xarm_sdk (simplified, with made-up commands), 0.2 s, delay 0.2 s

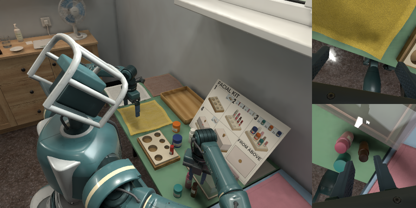R 353 -233 112, -1 0 -100, 50 -86 -1, 32. L 360 265 126, 0 0 -100, 0 -100 0, 110. Base. Camera -69 -556 823, 47 66 -59, 82 -58 1
right.set_servo_cartesian([352.5, -232.8, 111.7, -179.7, 0.2, 30.3])
right.set_gripper_position(251)
left.set_servo_cartesian([360.3, 265.4, 125.9, 180.0, 0.0, 0.1])
left.set_gripper_position(850)
base.move(0.0, 0.0, 0.0)

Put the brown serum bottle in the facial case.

right.set_servo_cartesian([352.4, -232.8, 104.6, -179.7, 0.2, 30.2])
left.set_servo_cartesian([360.3, 265.3, 126.1, 180.0, 0.0, 0.0])
base.move(-0.1, -0.1, 0.0)
